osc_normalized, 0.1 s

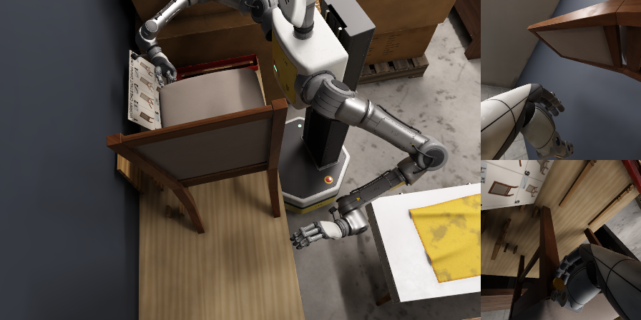R 565 -214 398, 18 98 -1, -51 8 -86, 19, tips 15 32 134, 27 67 135, 7 66 135, -11 47 60. L 314 577 345, 96 13 -27, -28 12 -95, 59, tips 12 -13 134, 25 -89 135, 6 -89 135, -11 -89 131. Base. Camera 485 807 1598, -7 -43 -90, -93 35 -10

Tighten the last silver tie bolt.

[0.000, 0.000, 0.000, 0.012, 0.087, 0.002, 0.94, 0.000, -0.006, 0.003, 0.000, 0.000, 0.000, 0.000, 0.000, 0.000, 0.000, 0.000, 0.000, 0.000, 0.000, 0.000, 0.000, 0.000, 0.000, -0.15, 0.000, 0.000, 0.000, 0.000, 0.000, 0.000, 0.000, 0.000, 0.000, 0.000, 0.000, 0.000, 0.000, 0.000, 0.000]
